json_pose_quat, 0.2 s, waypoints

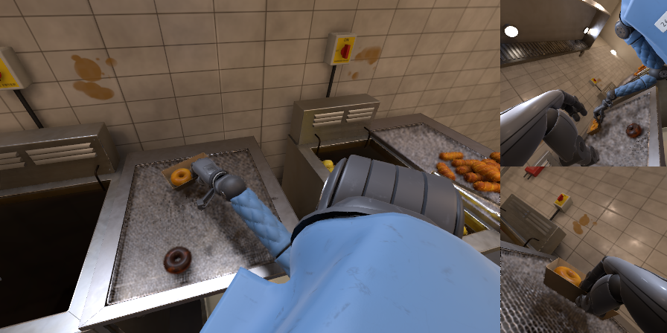R 521 -477 95, 56 -20 -80, 74 -31 59, 0, tips 16 39 123, 24 53 125, 6 54 124, -14 42 56. L 482 21 262, -1 -65 -76, 9 76 -65, 60, tips 16 -8 124, 27 -85 124, 6 -85 125, -13 -40 67. Camera 76 -74 611, 39 -67 -63, -86 -50 0
{"right": {"position": [0.521, -0.477, 0.095], "rotation": [0.253, 0.788, 0.530, 0.183], "gripper": 0.000, "thumb": [0.016, 0.039, 0.123], "index": [0.024, 0.053, 0.125], "middle": [0.006, 0.054, 0.124], "ring": [-0.014, 0.042, 0.056]}, "left": {"position": [0.482, 0.021, 0.262], "rotation": [0.014, 0.045, 0.937, -0.346], "gripper": 0.060, "thumb": [0.016, -0.008, 0.124], "index": [0.027, -0.085, 0.124], "middle": [0.006, -0.085, 0.125], "ring": [-0.013, -0.040, 0.067]}}

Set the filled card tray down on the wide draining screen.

{"right": {"position": [0.521, -0.480, 0.089], "rotation": [0.253, 0.787, 0.531, 0.183], "thumb": [0.018, 0.049, 0.120], "index": [0.023, 0.046, 0.123], "middle": [0.006, 0.049, 0.122], "ring": [-0.013, 0.041, 0.057]}, "left": {"position": [0.481, 0.020, 0.262], "rotation": [0.014, 0.047, 0.937, -0.345], "gripper": 0.059, "ring": [-0.013, -0.040, 0.066]}}
